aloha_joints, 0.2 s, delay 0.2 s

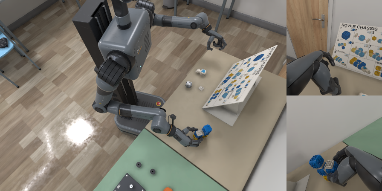R joints -29 12 -8 123 -4 -27 91, 495 -274 70, 69 58 -44, 61 -79 -7, 31, tips 19 22 124, 26 71 125, 6 68 124, -14 43 57. L joints -17 43 7 126 57 -51 41, 501 302 115, 18 -65 -74, -97 -25 -1, 22, tips 17 -20 108, 26 -73 109, 6 -44 75, -13 -40 66. Torso joints 611. Base. Camera 404 -598 1003, -25 44 -86, 94 32 -11
[-0.303, 0.742, 0.119, 2.198, 1.002, -0.894, 0.716, 0.23, 0.017, -0.020, 0.108, 0.026, -0.073, 0.109, 0.006, -0.044, 0.075, -0.013, -0.040, 0.066, -0.510, 0.218, -0.140, 2.149, -0.062, -0.466, 1.581, 0.32, 0.019, 0.022, 0.124, 0.026, 0.071, 0.125, 0.006, 0.068, 0.124, -0.014, 0.043, 0.057, 0.611, 0.000, 0.000, 0.000]

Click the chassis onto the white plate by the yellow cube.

[-0.304, 0.742, 0.120, 2.199, 1.002, -0.895, 0.716, 0.23, 0.017, -0.019, 0.108, 0.027, -0.073, 0.109, 0.006, -0.044, 0.075, -0.013, -0.040, 0.066, -0.511, 0.208, -0.140, 2.130, -0.064, -0.438, 1.575, 0.17, 0.023, 0.055, 0.112, 0.025, 0.052, 0.119, 0.006, 0.053, 0.118, -0.013, 0.043, 0.057, 0.611, 0.000, 0.000, 0.000]
